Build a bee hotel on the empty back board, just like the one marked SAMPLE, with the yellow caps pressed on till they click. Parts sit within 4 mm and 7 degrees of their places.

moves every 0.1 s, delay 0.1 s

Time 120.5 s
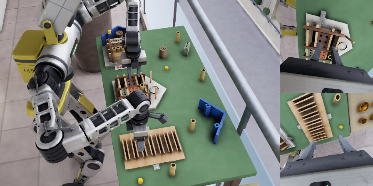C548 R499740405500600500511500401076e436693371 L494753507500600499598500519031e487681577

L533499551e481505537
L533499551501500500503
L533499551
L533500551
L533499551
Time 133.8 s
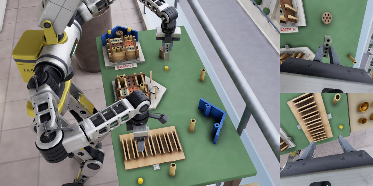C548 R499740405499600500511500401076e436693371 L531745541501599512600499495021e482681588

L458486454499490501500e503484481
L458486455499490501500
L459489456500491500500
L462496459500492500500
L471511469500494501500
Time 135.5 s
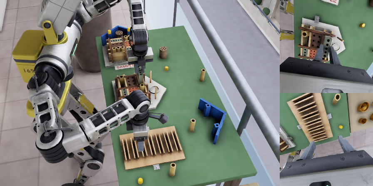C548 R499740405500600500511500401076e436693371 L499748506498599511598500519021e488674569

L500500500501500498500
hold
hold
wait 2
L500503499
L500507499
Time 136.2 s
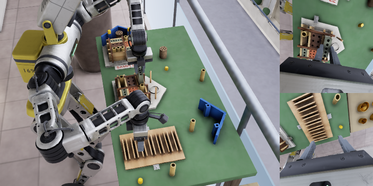C548 R499740405500600500511500401076e436693371 L499748506500599512598498519021e487674568

L500511500
L500514501e502503498
L500519500
L500522500
L500519500
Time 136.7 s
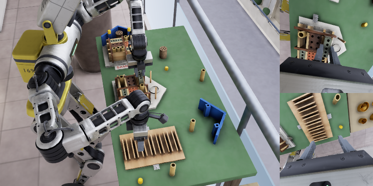C548 R499740405500600500511500401076e436693371 L499755506500599513598498519021e489676567

L500512500
L500506500
hold
hold
hold
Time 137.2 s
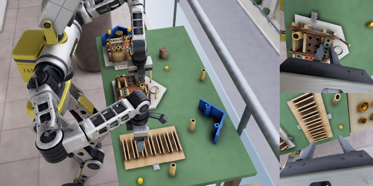C548 R499740405500600500511500401076e436693371 L499761506500599512598498519021e490679566

R506502497500499499496 L500500500500501500510
R514504493500498499484 L500498500
R527510488500498500500 L500491502
R538515484500497500487 L501483509499499500503
R543518481500497500500 L503481528498499500500
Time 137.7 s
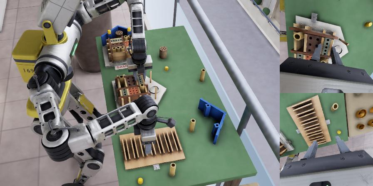C548 R508743401500600500513500401048e440693373 L499758507500599512598498518034e490679567

R544519480500497500490 L505483547498500500504
R541518482499497500500 L506485556497500500500e473499556
R535517485499497499500 L506486558497500500504e467501556
R522515490 L505485558498500501500
R510512495500499499500 L505485558498500501504
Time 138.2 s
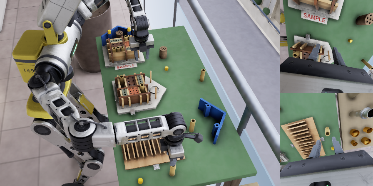C548 R529753392499600500519500402037e457696382 L502749534500600507598498519042e477677593

R503507498 L506486558497500500500
L506487557498500500503
L506487555498500500500
L506488550498500500500
L504492537
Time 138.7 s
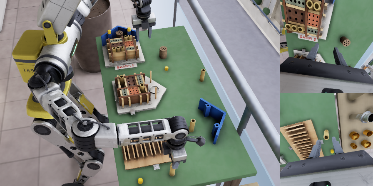C548 R530756391500600500519500402037e458698383 L504742565500600500598499519049e455686615

L502495522500500500500e489503505
R501501500 L502497510
hold
hold
hold
R500511500
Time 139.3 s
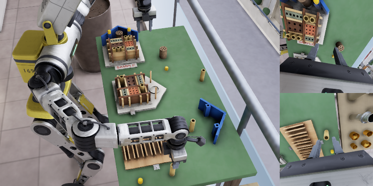C548 R530756391500600500519500402037e459698384 L505740574500600500598500519049e449689619

R500521500e503504501
R500522500
R500517500
R500510500
hold
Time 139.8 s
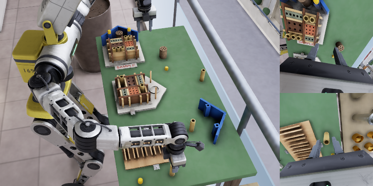C548 R530764391500600500519500402037e459700384 L505740574501600500598500519049e449689619

hold
R500500500500500500463
R500500500
hold
hold
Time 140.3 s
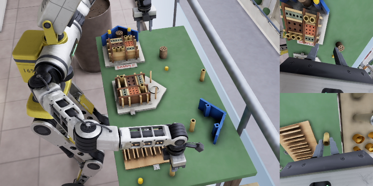C548 R531765391500600500519500402021e459701384 L505740574500600500598500519049e449689619

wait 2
R499490501
R497480506
R489478523
R481482541
R476486550
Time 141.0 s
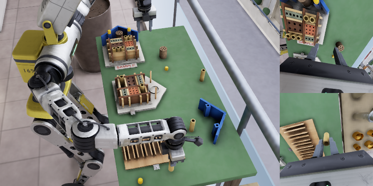C548 R528758396500600500519500402021e457698383 L505740574500600500598500519049e449689619

R474489553
R473490554
R473490554
R474490555e508489508
R474490555
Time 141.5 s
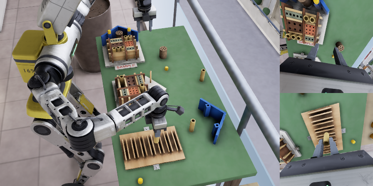C548 R514752425501600500519499402021e456694382 L505740574500600500598500519049e449689619

R473490555
R474490554
R474490554
R474490554
R474490554
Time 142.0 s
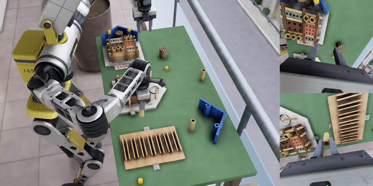C548 R499746455500600500519499402021e465688392 L505740574500600500598500519049e449689619

R474490554e521484537
R474490554
R474491553
R476497549
R480504542
